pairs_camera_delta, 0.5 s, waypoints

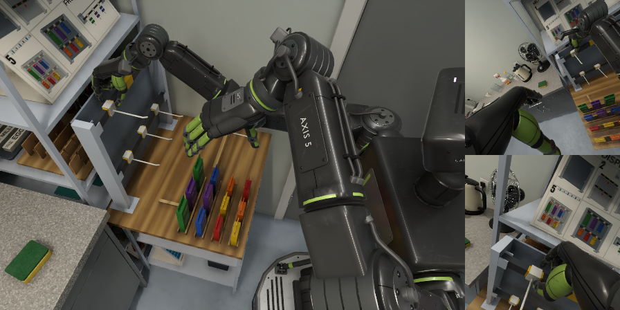R -335 -150 859, -23 71 66, -95 -31 0, 17, tips 15 24 124, 15 68 125, 6 46 64, -10 42 57, -22 40 52. L -16 -25 591, -4 59 80, 100 3 2, 96, tips 15 12 123, 21 -106 124, 4 -106 125, -13 -107 122, -28 -104 102. Base. Camera 1044, 4 -59 -80

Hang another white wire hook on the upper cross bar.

R: position x=+56 y=-25 z=+22 rotation rx=+2.1 ry=-0.8 rz=-2.1 grip=+1 thumb thumb_x=+0 thumb_y=+0 thumb_z=+0 index index_x=-1 index_y=+2 index_z=+0 middle middle_x=+0 middle_y=-2 middle_z=+10 ring ring_x=+0 ring_y=-1 ring_z=+5 little little_x=+1 little_y=-1 little_z=+5 | L: position x=+0 y=+0 z=+0 | base forward=+0 left=+0 turn_left=+0.0
